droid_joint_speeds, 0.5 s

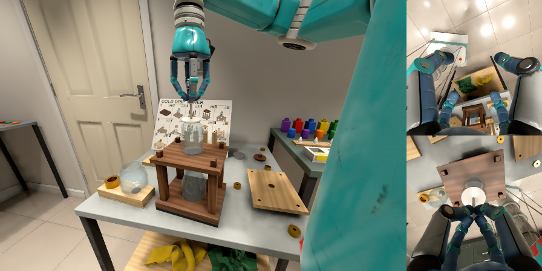R joints 73 80 -50 123 -76 98 97, 371 -306 314, 0 1 -100, -81 59 0, 6, tips 0 -10 122, 9 0 123, 0 10 123, -11 0 123. L joints 95 94 -65 131 -60 96 111, 307 320 378, 1 0 -100, 63 77 0, 77, tips 0 45 123, 45 0 123, 0 -46 123, -46 0 123. Torso joints 441. Base. Head -50 20. Camera 137 -71 335, 61 -72 -34, -77 -64 0

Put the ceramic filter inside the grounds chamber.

[-0.03, 0.01, 0.00, 0.00, -0.01, -0.03, -0.03, 1.00, 0.000, 0.000, 0.000, 0.000, 0.000, 0.000, 0.002, -0.002, -0.002, 0.000, 0.002, -0.002, 0.00, 0.00, 0.00, 0.00, 0.00, 0.00, 0.00, 0.38, 0.000, 0.000, 0.000, 0.000, 0.000, 0.000, 0.000, 0.000, 0.000, 0.000, 0.000, 0.000, 0.000, 0.000, 0.000, 0.000, 0.00, 0.00]
